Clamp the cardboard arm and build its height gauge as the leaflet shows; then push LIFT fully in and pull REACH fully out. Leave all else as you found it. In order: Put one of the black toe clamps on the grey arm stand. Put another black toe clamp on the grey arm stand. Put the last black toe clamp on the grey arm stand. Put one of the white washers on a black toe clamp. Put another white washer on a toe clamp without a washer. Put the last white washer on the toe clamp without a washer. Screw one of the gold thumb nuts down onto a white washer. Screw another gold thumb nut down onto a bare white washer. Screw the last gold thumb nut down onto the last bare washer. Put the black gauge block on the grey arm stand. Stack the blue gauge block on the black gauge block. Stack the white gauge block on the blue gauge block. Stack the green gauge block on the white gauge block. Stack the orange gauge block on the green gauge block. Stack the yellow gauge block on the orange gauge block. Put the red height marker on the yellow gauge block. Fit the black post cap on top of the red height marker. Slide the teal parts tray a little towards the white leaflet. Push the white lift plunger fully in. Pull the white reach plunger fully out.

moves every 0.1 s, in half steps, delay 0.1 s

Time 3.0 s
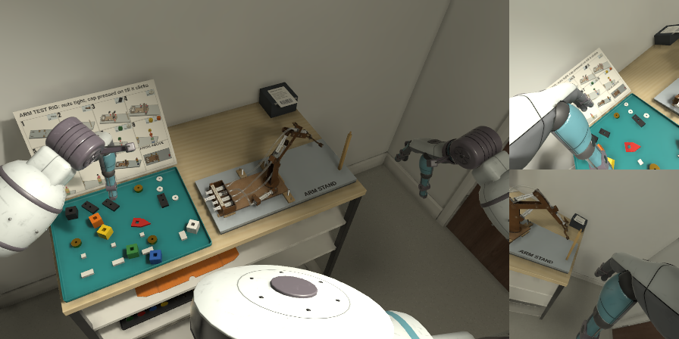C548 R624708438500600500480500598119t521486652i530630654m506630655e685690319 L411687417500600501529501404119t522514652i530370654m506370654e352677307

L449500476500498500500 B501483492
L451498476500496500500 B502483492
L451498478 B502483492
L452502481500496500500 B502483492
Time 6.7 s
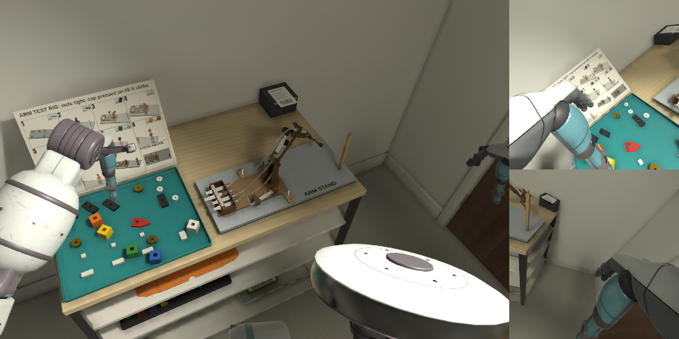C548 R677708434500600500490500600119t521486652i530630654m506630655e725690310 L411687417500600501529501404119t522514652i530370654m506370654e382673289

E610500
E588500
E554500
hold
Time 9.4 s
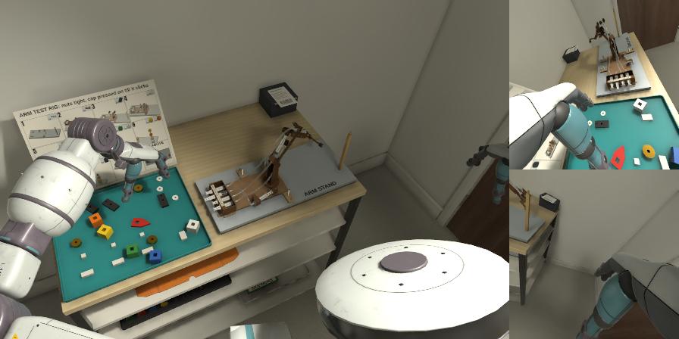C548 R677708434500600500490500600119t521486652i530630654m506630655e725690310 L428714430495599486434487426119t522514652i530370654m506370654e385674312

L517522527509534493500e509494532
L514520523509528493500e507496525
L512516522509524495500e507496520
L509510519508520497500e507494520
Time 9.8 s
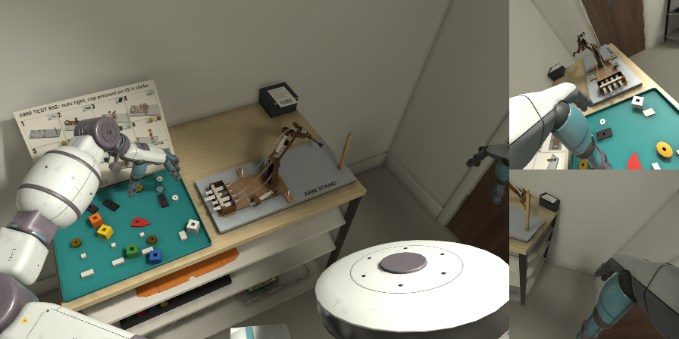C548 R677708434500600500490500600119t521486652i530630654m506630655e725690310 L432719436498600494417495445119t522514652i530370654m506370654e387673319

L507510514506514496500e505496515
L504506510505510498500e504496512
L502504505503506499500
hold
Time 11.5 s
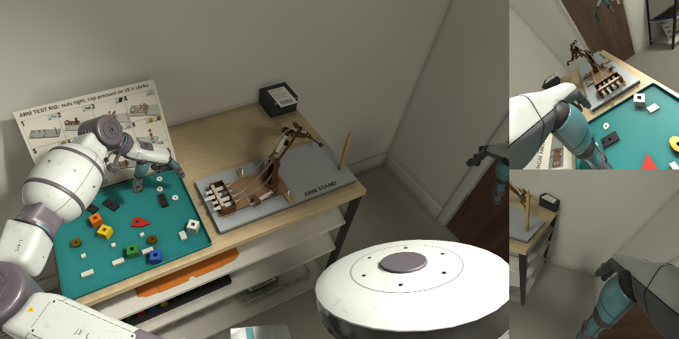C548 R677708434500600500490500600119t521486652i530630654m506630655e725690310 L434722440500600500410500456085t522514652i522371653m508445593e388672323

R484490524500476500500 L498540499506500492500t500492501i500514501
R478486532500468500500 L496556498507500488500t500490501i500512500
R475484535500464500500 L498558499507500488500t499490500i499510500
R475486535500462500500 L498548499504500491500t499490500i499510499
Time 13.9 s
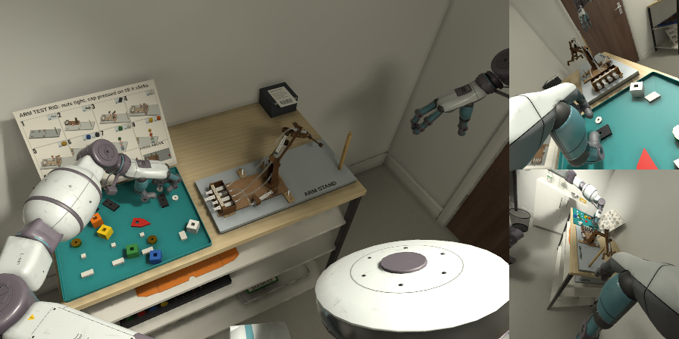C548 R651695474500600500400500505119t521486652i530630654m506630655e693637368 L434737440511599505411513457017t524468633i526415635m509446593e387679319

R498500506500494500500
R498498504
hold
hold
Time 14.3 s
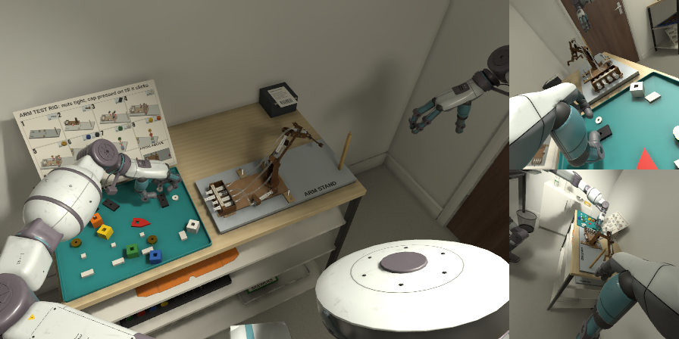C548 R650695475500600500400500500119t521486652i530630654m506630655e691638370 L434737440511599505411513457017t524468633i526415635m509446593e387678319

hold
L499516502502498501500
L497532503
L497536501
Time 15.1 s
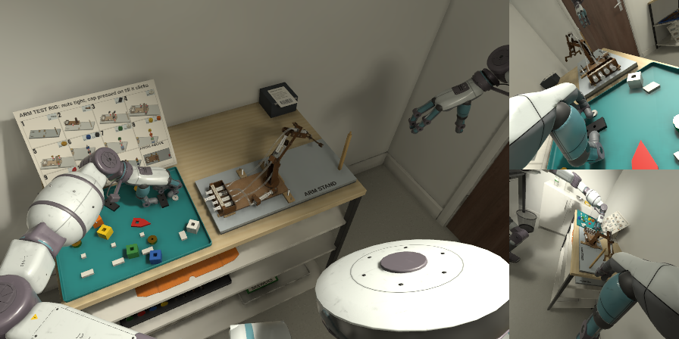C548 R650695475500600500400500500119t521486652i530630654m506630655e691638370 L433746441511599506411513456017t524468633i526415635m509446593e387681320

hold
Lt500499500i500501500
Lt500495500i501504500
hold
Li501504500
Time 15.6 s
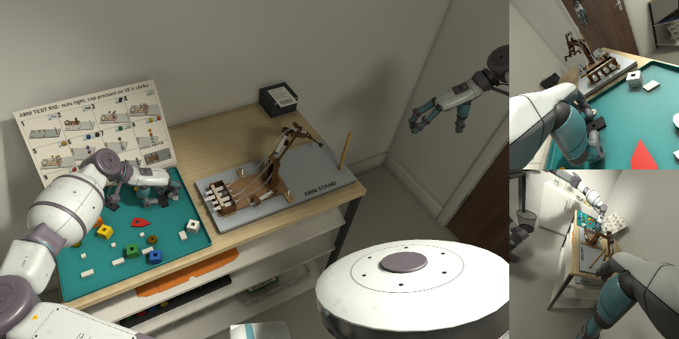C548 R650695475500600500400500500119t521486652i530630654m506630655e691638370 L433746441511599506411513456013t524466633i526418635m509446593e387681320

Li500504500
Lt500499500i500504500
Lt500499500i500504500
Lt499498500i500504500
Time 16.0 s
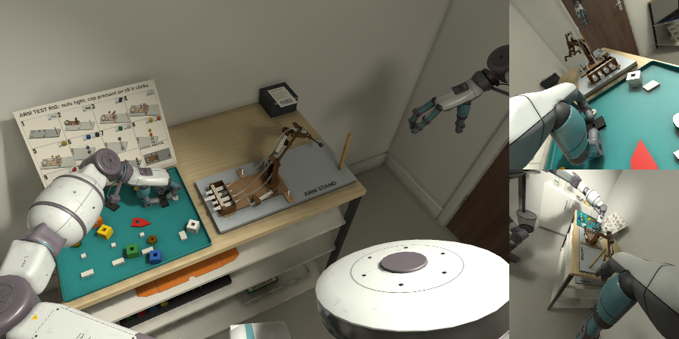C548 R650695475500600500400500500119t521486652i530630654m506630655e691638370 L433746441511599506411513456008t524463633i526422635m509446593e387681320

Lt500497500i500501500
Lt500499499i500502499m500500499
Lt501494497i501507497m500500496
Lt501489494i502512494
Lt501487494i502513493m500500496
Lt502486494i503514493m500500496
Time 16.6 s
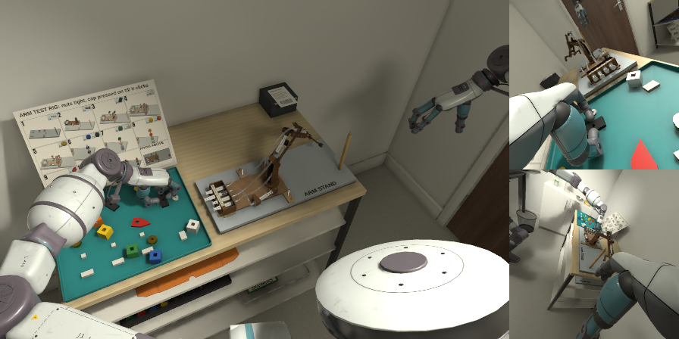C548 R650695475500600500400500500119t521486652i530630654m506630655e691638370 L433746441511599506411513456007t524463633i526424635m509446590e387681320

Lm500500496
L500496500m500500496
L500490500t501486494m500500496
L500484500
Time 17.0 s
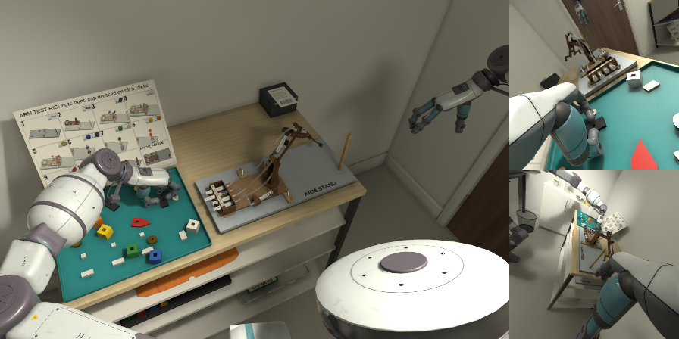C548 R650695475500600500400500500119t521486652i530630654m506630655e691638370 L433746441511599506411513456007t525463633i527424635m509446585e387681320

L500480500m500500496
L500476500
L500474500e499488497
L500476500m500499498e499486497
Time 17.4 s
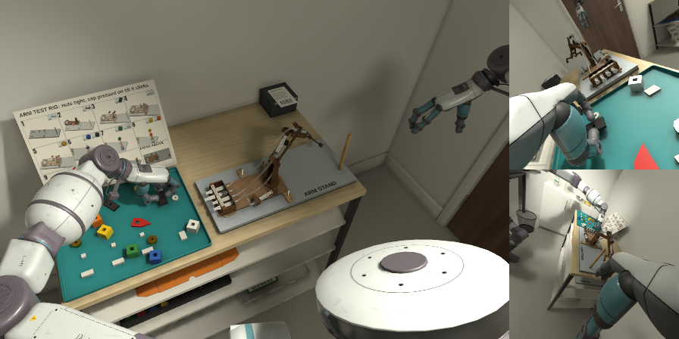C548 R650695475500600500400500500119t521486652i530630654m506630655e691638370 L433742440511599506411513456007t524463634i527424635m509446581e387680319

L500480500
L500488500
hold
hold
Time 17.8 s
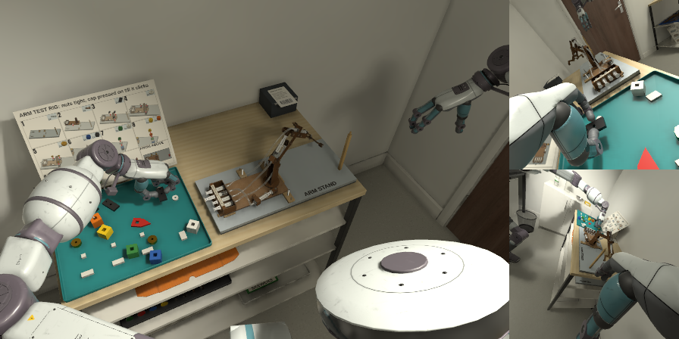C548 R650695475500600500400500500119t521486652i530630654m506630655e691638370 L433737440511599506411513456008t524463634i527424635m509445579e387678319

hold
L524494510
L552486521
L576478531499498502500
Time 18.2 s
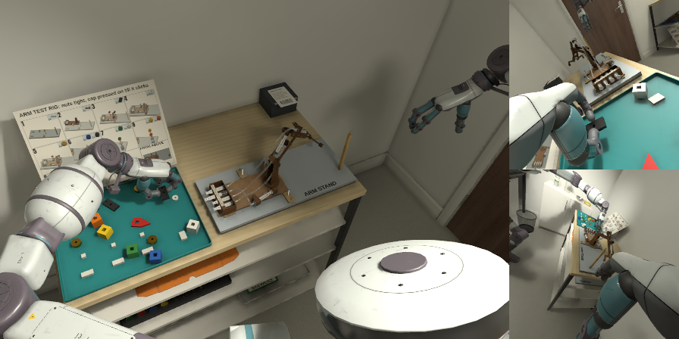C548 R650695475500600500400500500119t521486652i530630654m506630655e691638370 L437736442511599506411513456008t524463634i527424635m509445579e387678320

L589474537e518488551
L594474539499498502500e521484554
L596474540e524488557
L596476540500498500500e527490556
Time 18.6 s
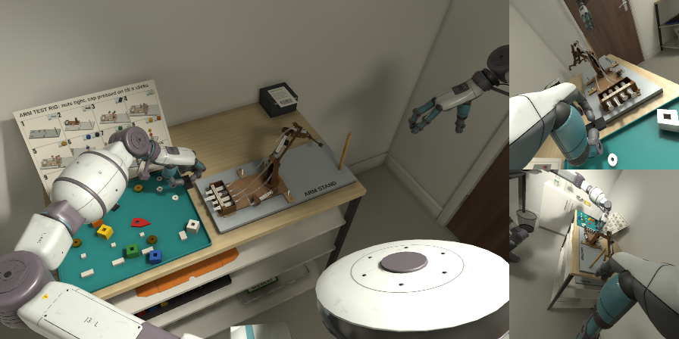C548 R650695475500600500400500500119t521486652i530630654m506630655e691638370 L456731450510599505412511455008t524463634i527424635m509445579e391676330

L594478539500498500500e529488560
L592480538500498500500e532486559
L589486537e536490560
L581486534500498500500t502485494i501513494e534488553
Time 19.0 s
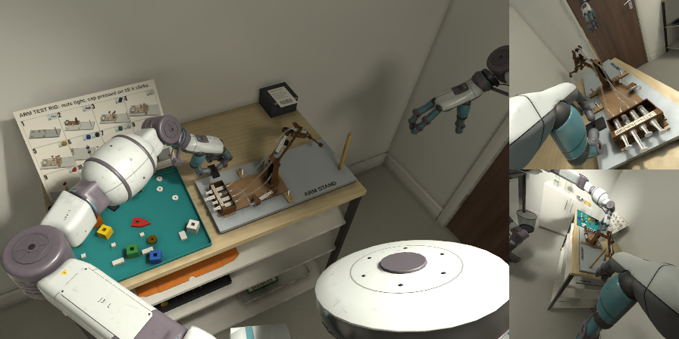C548 R650695476500600500400500500119t521486652i530630654m506630655e691639370 L477727458509599504412510453008t524463634i527424635m509445579e398674344

L569496526e529494545
L557496524e527494539
L548500520
L535502514
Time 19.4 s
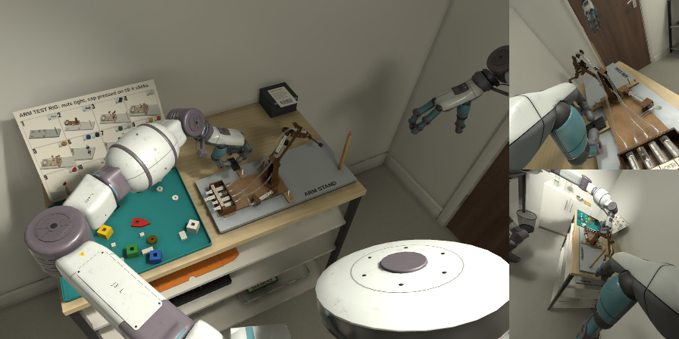C548 R650695476500600500400500500119t521486652i530630654m506630655e691638370 L491725464509600504413510453007t524462634i526424636m509445579e405672354

L525506508
L517504507502498501500
L513504505
L507502503
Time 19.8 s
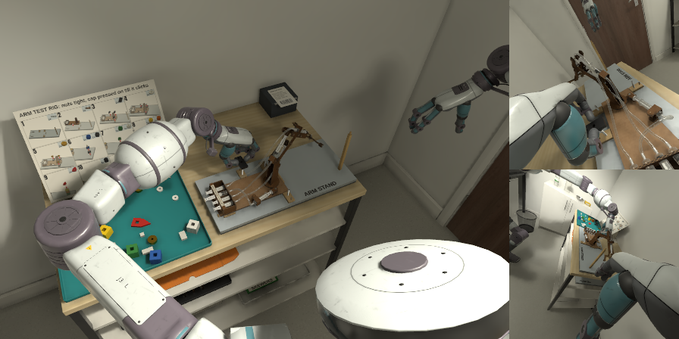C548 R650695476500600500400500500119t521486652i530630654m506630655e691638370 L496726466509600504413510452007t524462634i526424636m509445579e408672358

L504502502
hold
hold
hold
L500508500498504499500
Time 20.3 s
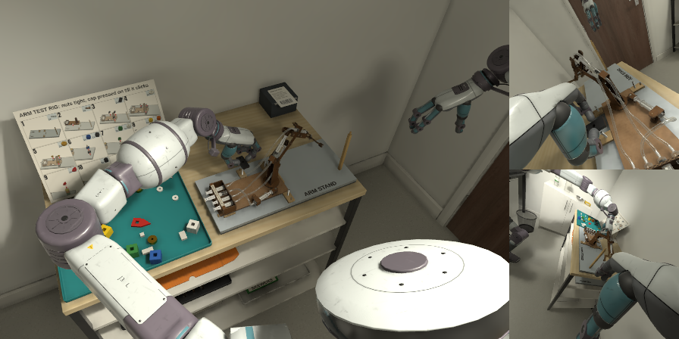C548 R650695475500600500400500500119t521486652i530630654m506630655e691638370 L497727467509600505413510452007t524462634i526424636m509445579e409672359

L499518497498506499500
L499524497500506500500
L500522500501506498500
R500500500 L500516500
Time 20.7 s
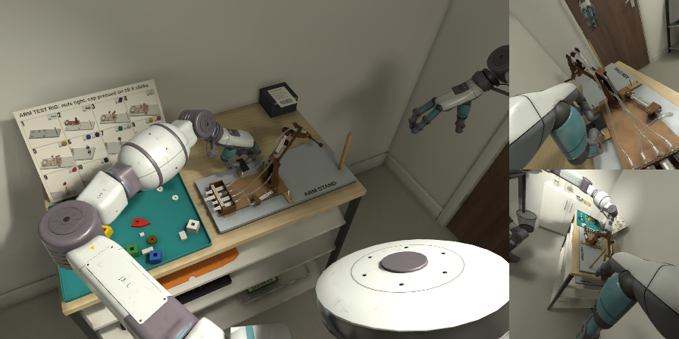C548 R650695476500600500400500500119t521486652i530630654m506630655e691638370 L497730466509600504411510455007t524462634i526424636m509445579e409674360

L500510500e501498503
L500508500
L500506500
hold
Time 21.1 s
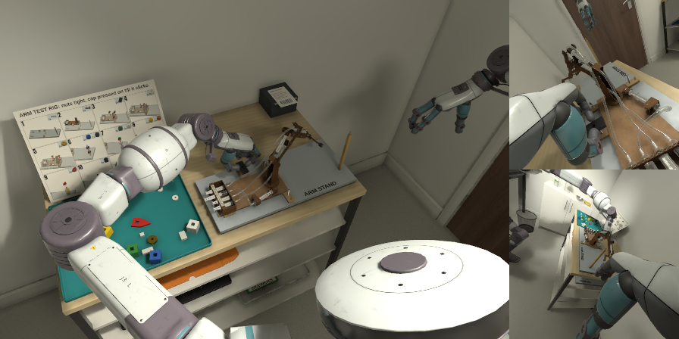C548 R650695476500600500400500500119t521486652i530630654m506630655e691639371 L497733466510599504411511457007t524462634i526424636m509445579e409675360

hold
hold
L501508498
L501518498
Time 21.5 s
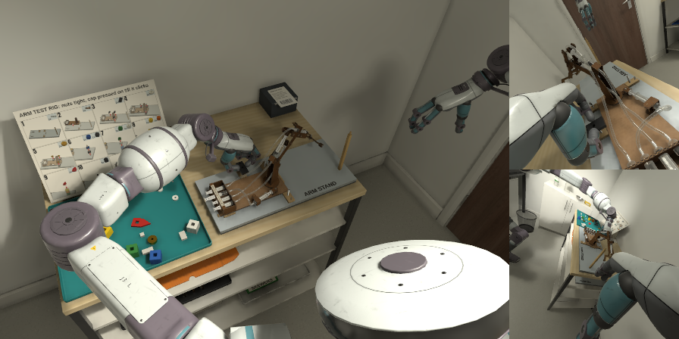C548 R650695476500600500400500500119t521486652i530630654m506630655e691638370 L497733466510599504411511456007t524462634i526424636m509445579e409675360

L500520500
L499518502
L500516500
L500514500
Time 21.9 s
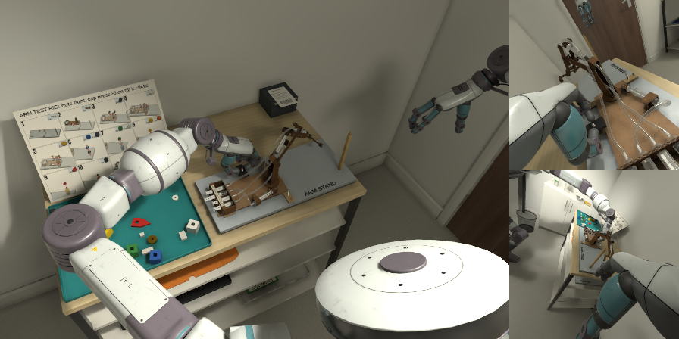C548 R650695476500600500400500500119t521486652i530630654m506630655e691638370 L497737466510599504411510456007t524462634i526424636m509445579e409677360

L500510500
L502508501
hold
hold
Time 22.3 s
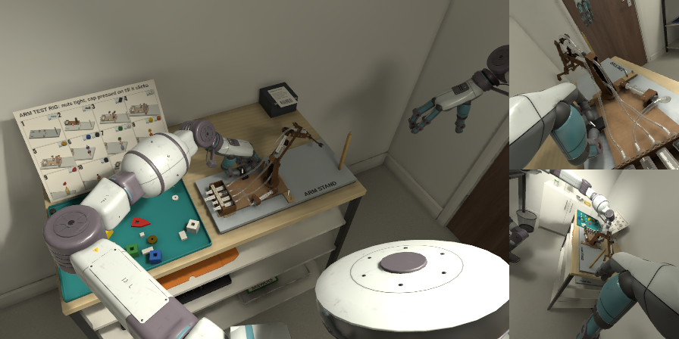C548 R650695476500600500400500500119t521486652i530630654m506630655e691638370 L497740466510599504411511456008t525462634i526424636m509445579e409679360

hold
L500500500t501492497i501507497
Lt500499500i500501500
Lt500501500i500499500
hold
Lt500502500i500498500
Lt500502500i500498500
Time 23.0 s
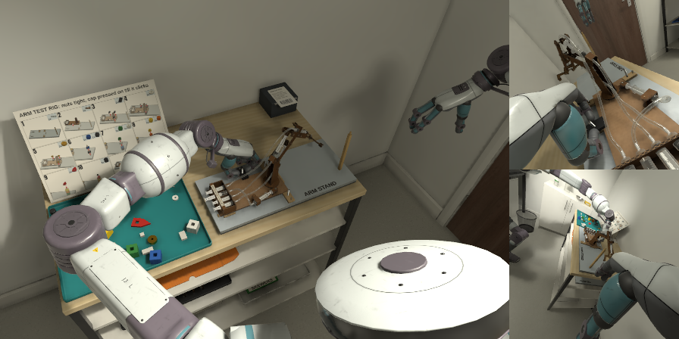C548 R650695476500600500400500500119t521486652i530630654m506630655e691638370 L497739466510599504411511456009t525463634i526423636m509445579e409679360

Lt500505500i499494500m500501503
Lt500506500i499493499m500500507
Lt500504499m500502509
Lt500501499m500501509
Lm500500507
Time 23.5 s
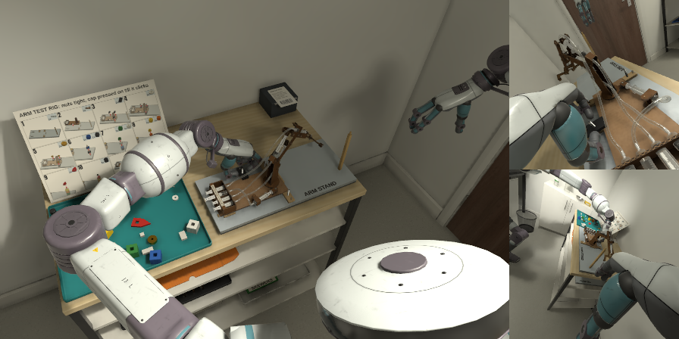C548 R650695476500600500400500500119t521486652i530630654m506630655e691638370 L497739466510599504411511456018t524469634i525416635m509446585e409679360

hold
hold
Lm500500501
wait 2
L500482500
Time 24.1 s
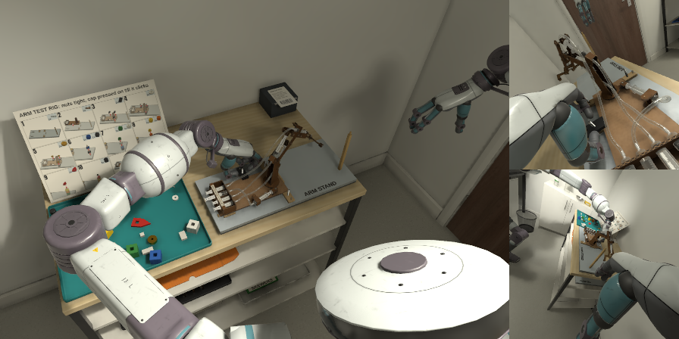C548 R650695476500600500400500500119t521486652i530630654m506630655e691638370 L497740466510599504411511456017t524468633i525415635m509446592e409679360

L500464500e501480503
L500452500e501474503
L498454499e500480500
L484458496e494484493
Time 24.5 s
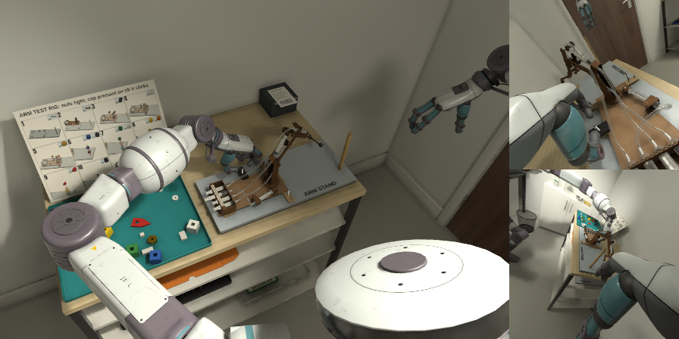C548 R650695476500600500400500500119t521486652i530630654m506630655e691638371 L497733466510599504411511457017t524468633i525415635m509446592e409675360

L468460493e484486481
L451464488e480490475
L441468486e475492466
L443480487e479494472
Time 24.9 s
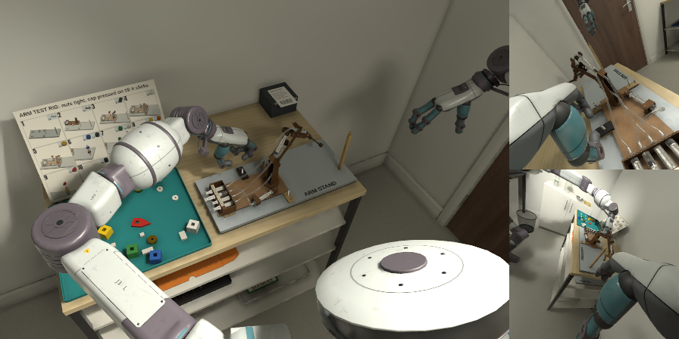C548 R650695476500600500400500500119t521486652i530630654m506630655e691638371 L491724465510599504411511456017t524468633i525415635m509446592e406673356

L455494488
L468498493
L476504495
L484504498
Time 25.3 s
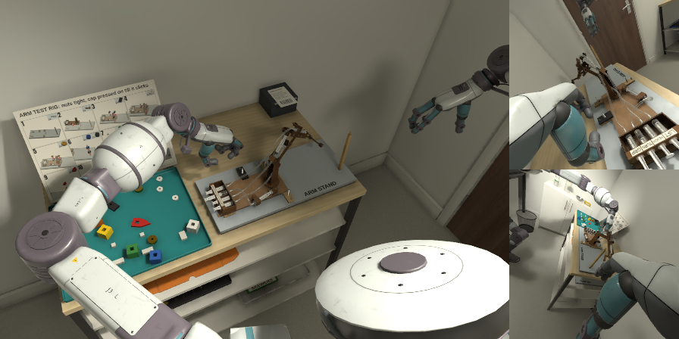C548 R650695476500600500400500500119t521486652i530630654m506630655e691638370 L481721462510599504411511457017t524468633i525415635m509446592e402672351

L490502498
L494502498
L496500498
hold
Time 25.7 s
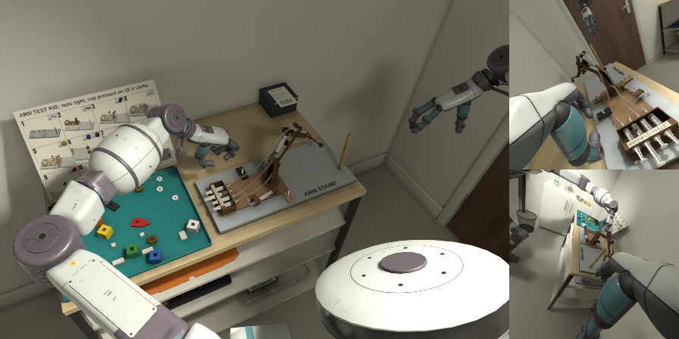C548 R650695476500600500400500500119t521486652i530630654m506630655e691638370 L478722462510599504411511456017t524468633i525415635m509446592e401673349

hold
hold
Lt504498501i500496503m500500502
Lt531482503i499478510m499501518
Lt554459494i503439505m497464555
